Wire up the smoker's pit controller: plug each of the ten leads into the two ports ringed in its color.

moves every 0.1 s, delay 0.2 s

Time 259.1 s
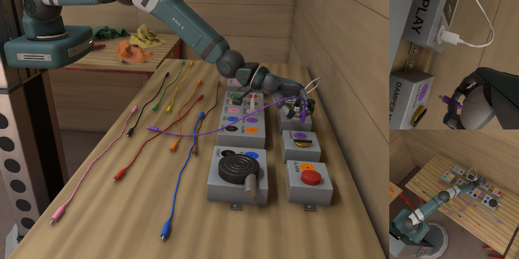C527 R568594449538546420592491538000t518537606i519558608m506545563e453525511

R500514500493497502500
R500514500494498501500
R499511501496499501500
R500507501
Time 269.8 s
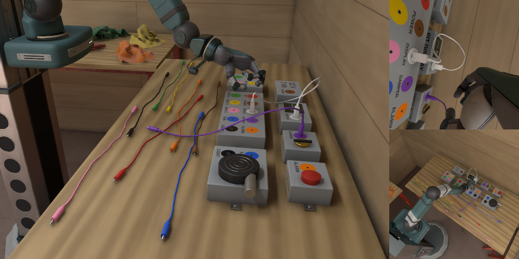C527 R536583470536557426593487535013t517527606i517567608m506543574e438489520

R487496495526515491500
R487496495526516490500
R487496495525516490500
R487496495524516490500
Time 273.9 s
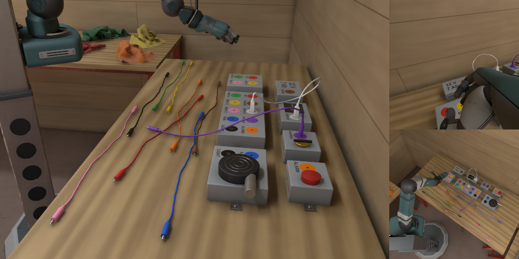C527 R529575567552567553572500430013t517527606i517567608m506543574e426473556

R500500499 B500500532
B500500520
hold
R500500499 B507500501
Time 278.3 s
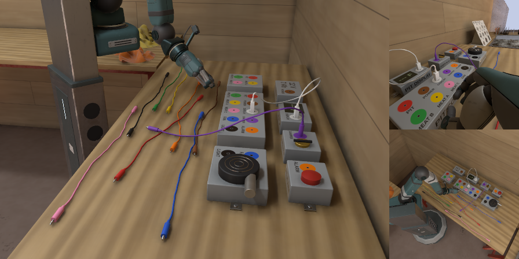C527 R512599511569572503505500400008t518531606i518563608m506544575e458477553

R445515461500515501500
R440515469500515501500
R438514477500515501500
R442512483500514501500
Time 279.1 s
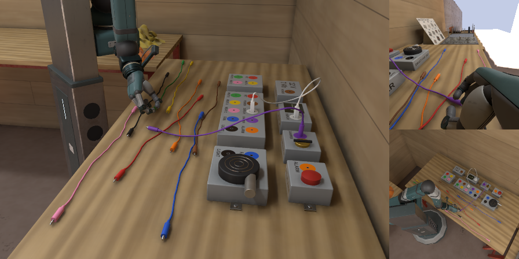C527 R469609487563574477465500406008t518531606i518563608m506544575e443484533

R494501498
hold
hold
R503502496
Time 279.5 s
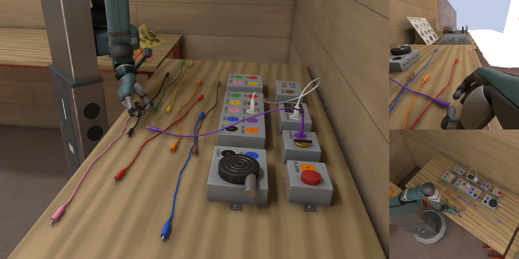C527 R464611486562574474462500408008t518531606i518563608m506544575e439486530

R507505491
R511507486500499500500
R513508484500498500500
R513510484
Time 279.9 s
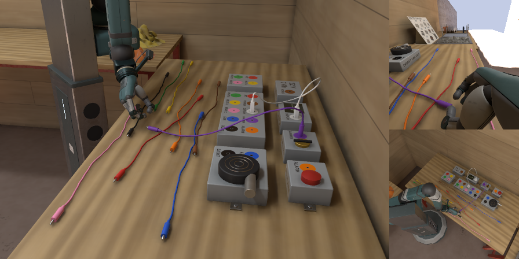C527 R466612483562574475462500407008t518531606i518563608m506544575e440487529

R512512486500499500500
R508514491500499500500
R503514496
R500511499
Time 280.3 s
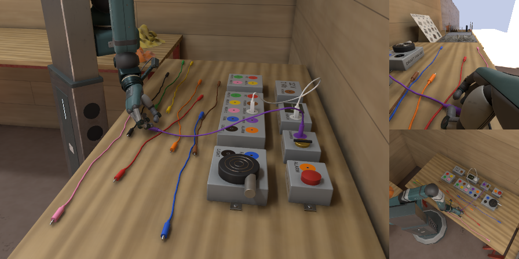C527 R471617477563574476464500407008t518531606i518563608m506544575e442491526

R499508500t500504500i501496500
Rt500503499i501497499m500500499
Rt500505498i501495498m500499497
Rt500507496i501494496m500500497
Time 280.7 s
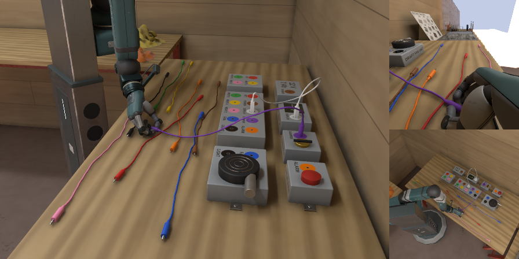C527 R471621476563574476465500406006t518532607i518561608m506544574e444496524

R500501500500499501500m500500497
R500500500498496505500t500505498i500496498m500500497
R500500500496492509500m500500497
R501500500494489514500m500500497
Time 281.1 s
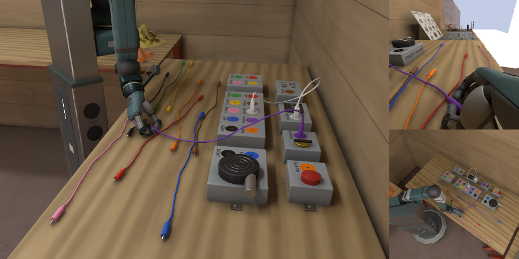C527 R471621476562575477466499406003t519534605i519559606m506544571e444496523

R501500500493486517500m500500497
R501500500492484520500t499505499i501495498m500500497
R501500499491483521500t499505499i501494498m500500497
R501501499491482521500t498505498i501495497m500500497
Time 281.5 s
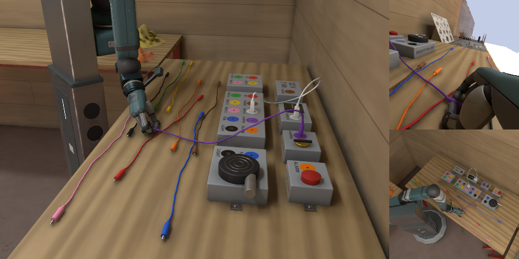C527 R471621477549585479484485402001t520536604i518558606m506544567e444495524

R501502500491482521500t497506498i501493497m500500497
R501503500491482521500t496505498i501494497
R501503500490482521500t496503499i501494498
R501504500490482521500t496501500i501496498
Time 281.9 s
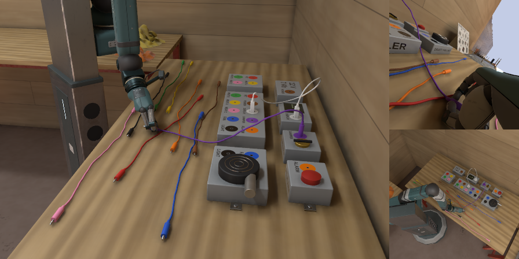C527 R470620476526594477515473405000t521537605i518559607m506545563e444493526

R502504501490481521500t496500501i501497499
R502504501490481521500t496499501m500500501
R502505501489482521500i500498499m500500503
R502504500489481521500m500500504
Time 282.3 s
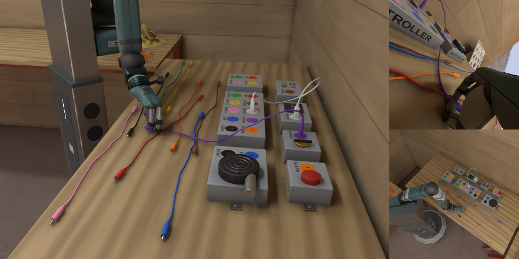C527 R470620476504595469547470417000t520537605i519559608m506545563e445491528

R502504500489482521500t499499500m500499504
R502504501489482521500i500498500m500499504
R502503501489482520500i501497499
R502503501490483520500t501502500i501495498m500500501
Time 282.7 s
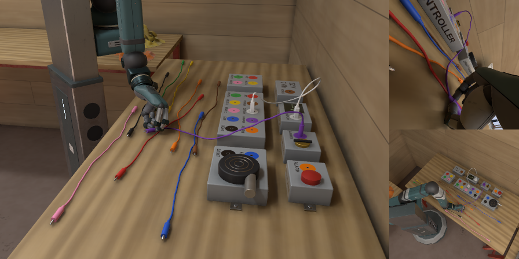C527 R469620475486587453574478437000t518536605i518560608m506544567e446491528

R502503501491484519500m500501498
R501503502492487516500t501504499m500500497
R501503502494490512500t500505498i501494498m500500497
R500502502497494507500t500507496i501492496m500500497
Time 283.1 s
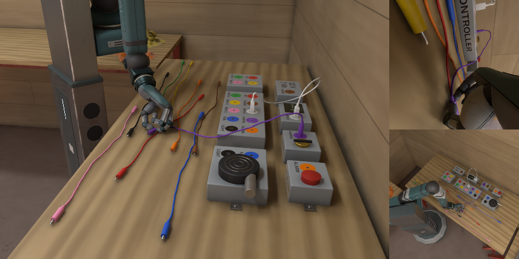C527 R469619474477574437591493459001t518536606i518559607m506544568e448492528

R500500502
R500496502t501507496m500501498
R500490502
R499484500t500506497i501493497m500501499
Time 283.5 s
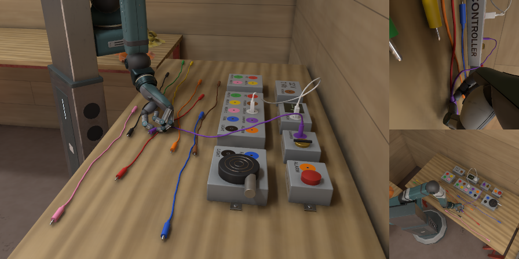C527 R469619475476570433594499465000t518536606i518559607m506544564e449492528

R499481500t500504498i501496498
R500487500t500503499i501497499
hold
hold
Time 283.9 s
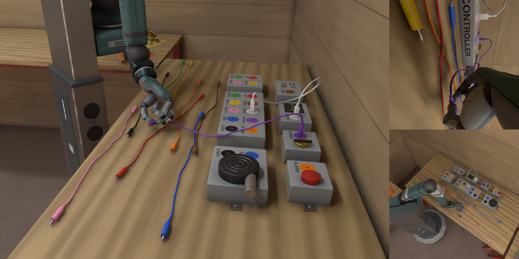C527 R469612475475570433594500465001t518536606i518559607m506545563e447487532

Ri500496498
R500500500501500500500
R499502500505503498500
R498504501509507495500
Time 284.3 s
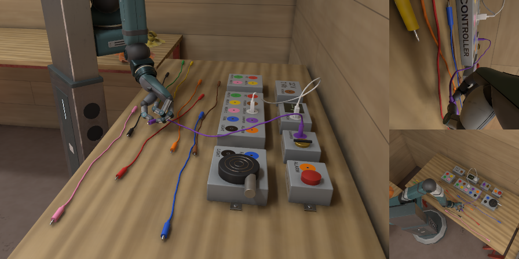C527 R469612475475570433594500465001t518535606i518558608m506545563e447486533

R497504501511509494500
R498504501512509494500
R498505501512510494500
R498506501511510494500
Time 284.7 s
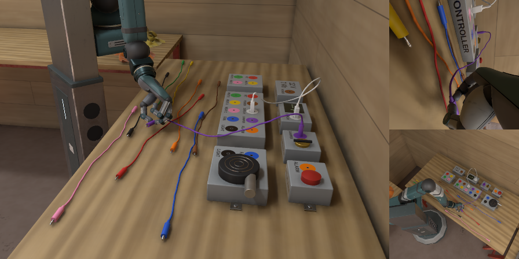C527 R468614476474579445590499456001t518535606i518558607m506545563e446485533

R498508501509509495500
R499509501508507496500
R499509501
R500508500i500497499
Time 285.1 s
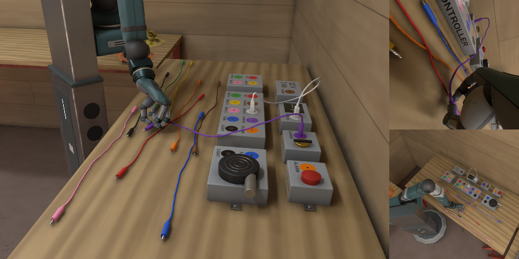C527 R468617477475589461583499444001t518535606i518558607m506545563e445484533

R500505500500500500500t500501500i500499500
Rt500499500i500501500
Rt500498500i500502500
Rt500498500
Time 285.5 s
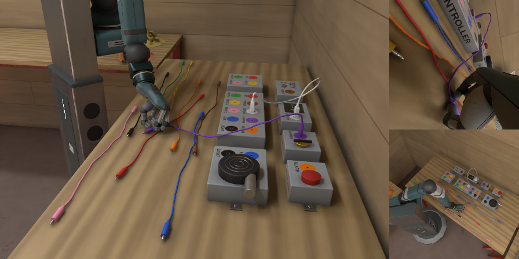C527 R468620477475590464582500442001t518535606i518558608m506545563e445486532

R500500500
Ri500501500
R500501500
R500503500t500501500m500498511
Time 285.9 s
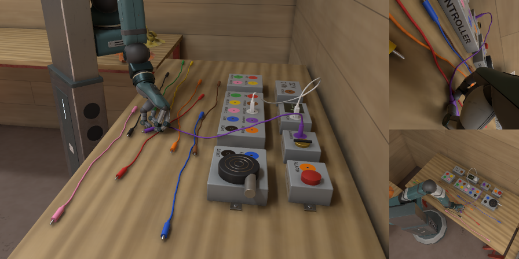C527 R468620477475590464582500442004t518533606i518560608m506545563e445486532

Rt500504498i500497499m500498510
Rt501507497i501494498m500500505
Rt501509496i501492497m500500497
Rm500500497
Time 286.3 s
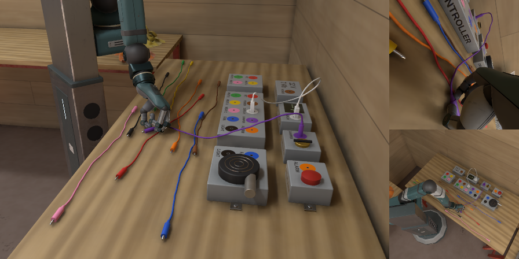C527 R468620477475590464582500442002t518535606i518560607m506543572e445487531

R499501501497497502500m500500497
R499501501494494504500m500500497
R500501501491491505500i501493497m500500497
R500502501488490506500m500500497
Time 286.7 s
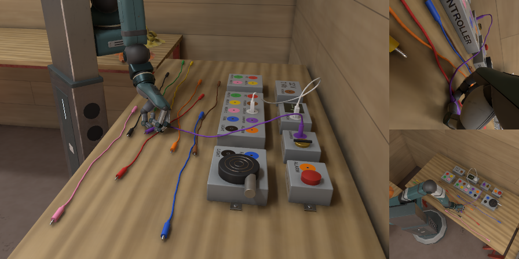C527 R468620477475588461583499445000t518536606i518559607m506543568e445487531

R500502501487489507500
R500502501487489507500t500506497m500501498
R500502501488491507500i501494498
R500501501491493505500i501493497
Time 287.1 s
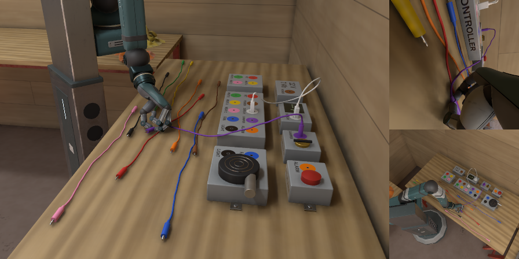C527 R468620476474578443590499457000t518536606i518559607m506543565e447489530

R500500501495496503500t501507497m500501499
R500498501i502492496
R500494501
R500489500t501508496
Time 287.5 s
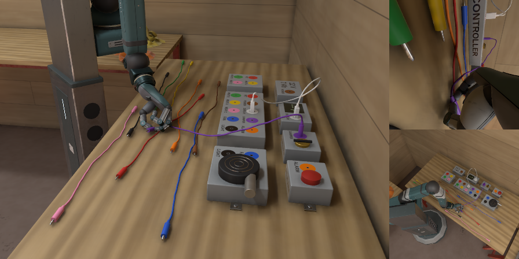C527 R468619476475570433594500465001t518536606i518559607m506545563e448492528

R500484500t500505498i500495498
R499482500t500503499i500497499
R499487500
R500495500
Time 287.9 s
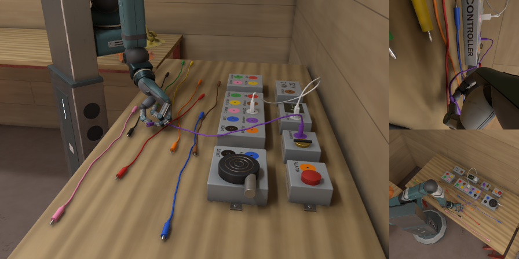C527 R468614476475570433594500465001t518536606i519559607m506545563e447489531

hold
hold
R503489500500500499500
R508476500501500497500
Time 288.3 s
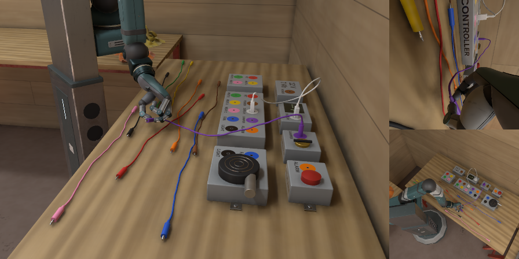C527 R468612476475570433594500465001t518536606i519559608m506545563e446486533

R517465499502501494500
R527462498503502491500
R544471496506503485500
R559482496508504480500
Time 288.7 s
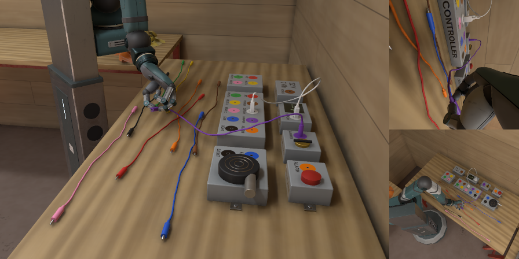C527 R473601476478572434593495464001t518536606i519559608m506545563e445479539

R567489495510506476500i500496498
R565492495512507475500t501505498
R554492495513510474500t501506497i501495497
R542492496514512473500t501507496i501494497
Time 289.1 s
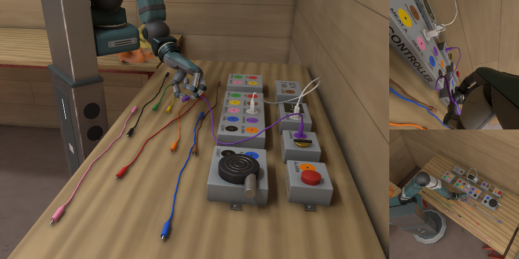C527 R497594474497584445585474455001t518536606i518559608m506545563e449476545

R533492495514513473500t501508496i501493497
R527492495514513474500i501492496
R524493494514513474500
R523493494515513474500t501509495
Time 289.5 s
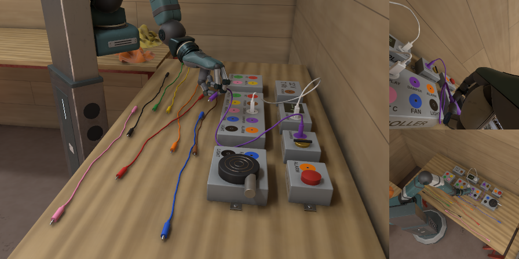C527 R515591472522590462562457434001t518536606i518559608m506545563e454480545

R521494494515513474500
R520494493515512474500
R519495493516512474500
R518496492516511474500
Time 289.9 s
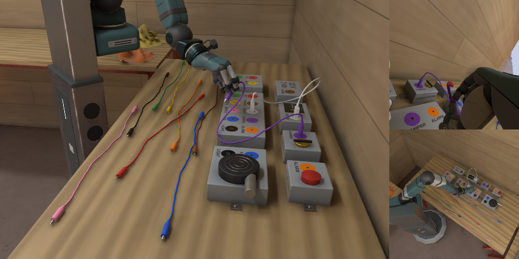C527 R525588470549583475531456416001t518536606i518558608m506545563e457483543

R517497492516511473500
R516499493516510474500
R514506494515509477500
R511512495512507480500
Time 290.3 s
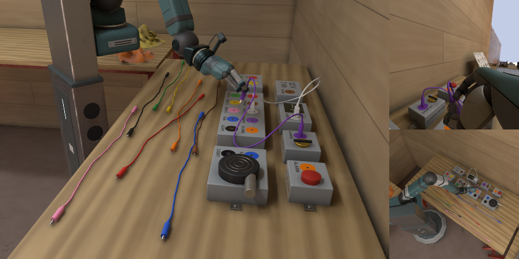C527 R534586467574564483502472404001t518536606i518558608m506545563e461488540

R508518496509505485500
R505520497506504489500t501506497i501495498
R502513498503502494500t500504498i500497499
hold
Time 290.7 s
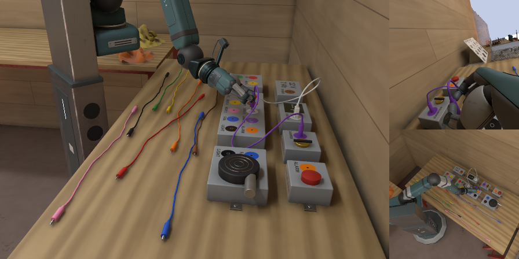C527 R539591466587546485488490401001t518536606i518558608m506545563e465496537

R500500500i501497498
hold
R500500501
R501500506501500499500
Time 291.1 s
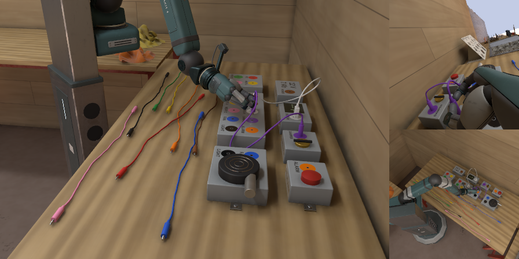C527 R540593465589543484486492401001t517536606i518559608m506545563e467499535

R501502512501499498500
R502506517501499498500
R503510519501498498500
R503513513501499498500
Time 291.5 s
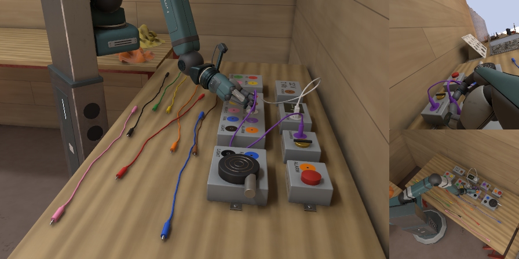C527 R540594469590542485487493401001t517536606i519559607m506545563e467499536

R501514506
R500511501
R500507501
R500505501
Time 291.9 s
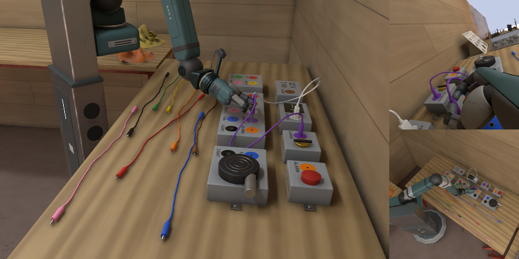C527 R541599473591540487488495401001t517536606i519559607m506545563e470502536

R500504500
R500504500
R500504500
hold
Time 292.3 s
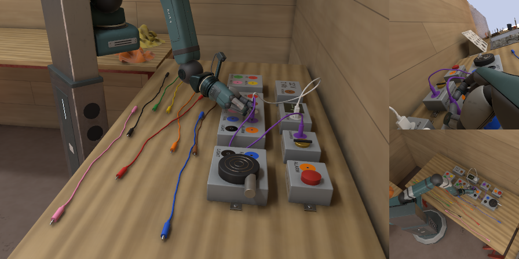C527 R541601473591540487488495401001t517536606i519559607m506545563e470504535

Rt501504498i500496499
Rt501505497
Rt501506497i501495498
Rt500505497
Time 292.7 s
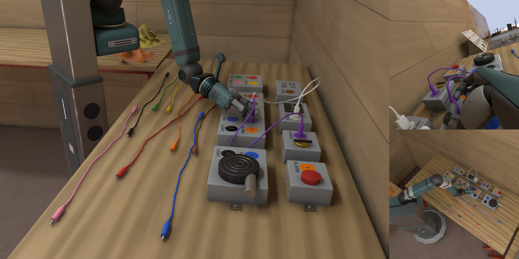C527 R541602473591540487488495401001t518536606i518559608m506545563e471505535

Rt500504498i501497498
hold
hold
R500502500t500505497i500495498
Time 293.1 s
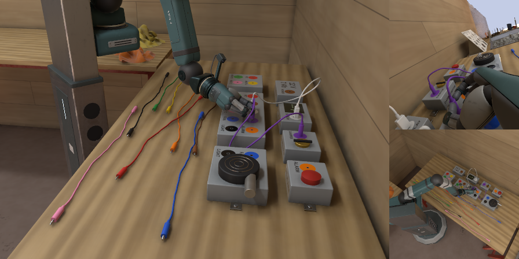C527 R541602473591540487488495401001t518536606i519559608m506545563e471505535

R500504500t500506497i500494498
R500506501t500507496i501493497
R500506501t500508496i502492496
R499505500t500510495i502491495
Rt500511494i502489494
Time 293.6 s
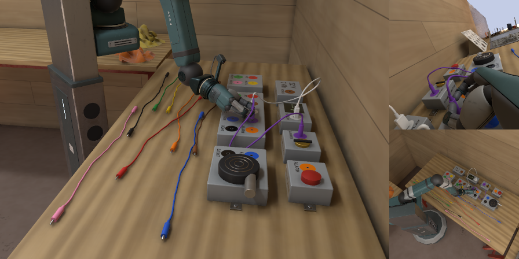C527 R541603473591540487488495401001t519536606i518559608m506545563e471506534

R500503500t500513493
R502503501t501514492i502487492
R501503501
R499503501
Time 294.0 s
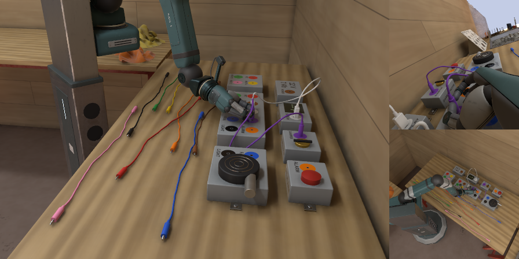C527 R541604473591540487488494401000t519536606i519558608m506545563e471506534

hold
hold
R500503501
hold
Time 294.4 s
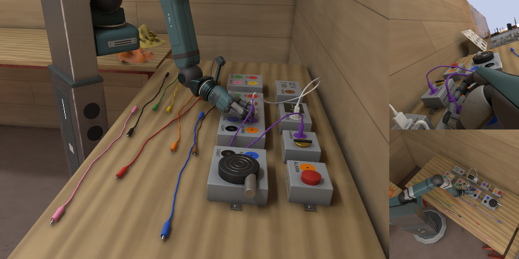C527 R541604473591540487488494401000t519536606i519558608m506545563e471507534

hold
hold
hold
hold
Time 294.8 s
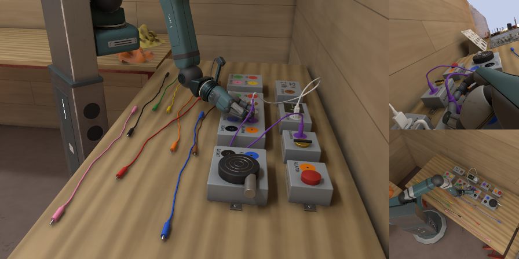C527 R541604473591540487488494401000t519536606i519558608m506545563e471507534

hold
R500501501
R500500500t500511494i502490494
Rt500504498i501496498
Rt500499500i500501500
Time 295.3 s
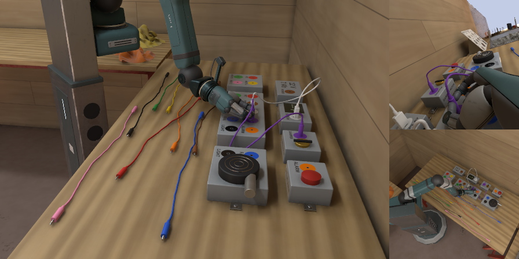C527 R541604473591540487488494401000t519536606i519558608m506545563e471507534

Rt500497500i499503500
Rt500494500i499505500
Rt499493501i499506500m500499505
Rt499495500m500500506
